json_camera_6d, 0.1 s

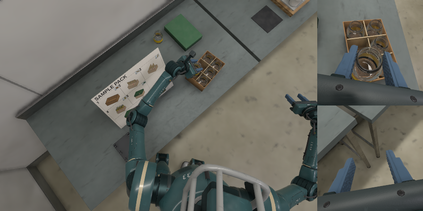R 719 -48 986, -1 -60 80, 100 -3 -1, 55. L 213 -218 1004, 70 -23 68, 45 87 -18, 43. Base. Camera 1121, 0 -21 -98
{"right": {"position": [0.719, -0.048, 0.986], "rotation": [-0.036, -0.799, -0.601, 0.999, -0.034, -0.015], "gripper": 0.055}, "left": {"position": [0.213, -0.218, 1.004], "rotation": [0.556, -0.432, -0.710, 0.455, 0.873, -0.175], "gripper": 0.043}, "base": [0.000, 0.000, 0.000]}

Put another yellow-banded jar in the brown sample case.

{"right": {"position": [0.719, -0.048, 0.986], "rotation": [-0.036, -0.799, -0.601, 0.999, -0.034, -0.014], "gripper": 0.055}, "left": {"position": [0.226, -0.217, 1.021], "rotation": [0.636, -0.428, -0.643, 0.456, 0.880, -0.134], "gripper": 0.034}, "base": [0.000, 0.000, 0.000]}
